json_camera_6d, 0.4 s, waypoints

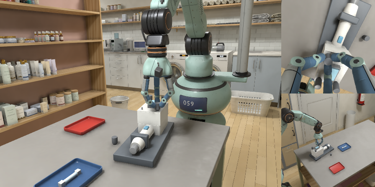R 54 30 698, 3 97 25, -85 -11 51, 14, tips 0 -15 146, 13 8 146, -14 7 145. Base. Camera 1145, -3 -97 -26
{"arm": {"position": [0.054, 0.030, 0.698], "rotation": [-0.525, 0.228, -0.820, -0.850, -0.112, 0.514], "gripper": 0.014, "thumb": [0.000, -0.015, 0.146], "index": [0.013, 0.008, 0.146], "middle": [-0.014, 0.007, 0.145]}, "base": [0.000, 0.000, 0.000]}

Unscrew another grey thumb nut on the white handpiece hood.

{"arm": {"position": [0.054, 0.030, 0.698], "rotation": [0.399, 0.222, -0.890, -0.917, 0.124, -0.380], "gripper": 0.000, "thumb": [0.000, -0.004, 0.140], "index": [-0.001, -0.001, 0.138], "middle": [0.000, 0.000, 0.137]}, "base": [0.000, 0.000, 0.000]}
